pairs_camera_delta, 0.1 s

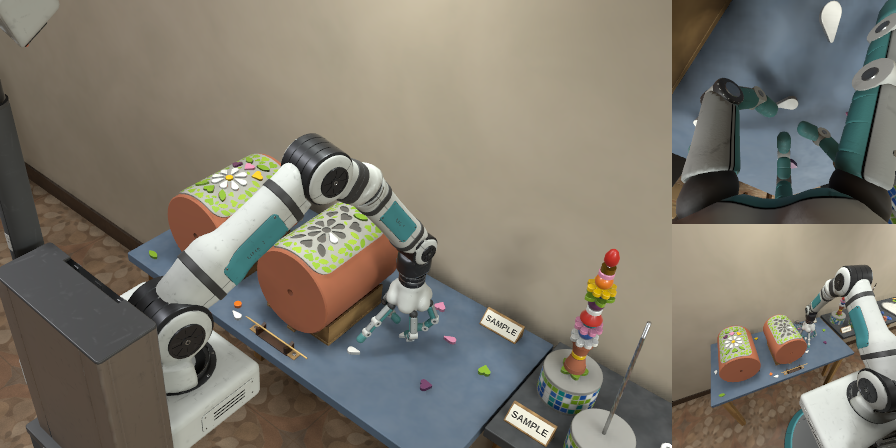R 161 244 1771, -4 79 61, 70 46 -55, 34, tips 0 -25 132, 113 -37 129, 15 20 133, -15 20 133, -113 -36 129. Base. Camera 1298, 4 -79 -61

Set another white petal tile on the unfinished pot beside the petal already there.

position x=+2 y=+1 z=+3 rotation rx=+0.0 ry=+0.2 rz=+0.2 grip=-1 thumb thumb_x=+0 thumb_y=+2 thumb_z=+0 index index_x=+0 index_y=+0 index_z=+0 middle middle_x=-1 middle_y=-1 middle_z=+0 ring ring_x=+1 ring_y=-1 ring_z=-1 little little_x=+0 little_y=+0 little_z=+0 | base forward=+0 left=+0 turn_left=+0.0
